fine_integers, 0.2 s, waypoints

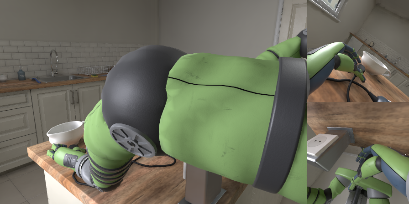R 460 -49 112, -80 58 13, -7 12 -99, 84, tips 15 -9 143, 23 90 144, 6 90 144. L 944 176 34, 79 -53 -31, -61 -77 -21, 47, tips 15 -11 146, 23 -72 144, 6 -72 144. Camera 320 489 363, 64 -73 -24, -75 -66 0
45957,-4883,11156,-13046,-7071,7275,8392,1516,-887,14349,2342,8973,14416,627,9037,14411,94411,17586,3387,21870,-9483,16912,4662,1496,-1058,14617,2310,-7247,14351,603,-7194,14377

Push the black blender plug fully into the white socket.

45965,-4865,11151,-13053,-7065,7281,8402,1518,-845,14347,2339,8990,14417,632,9052,14414,94506,17481,3395,21846,-9295,17014,5290,1495,-452,14517,2310,-7746,14350,603,-7694,14377
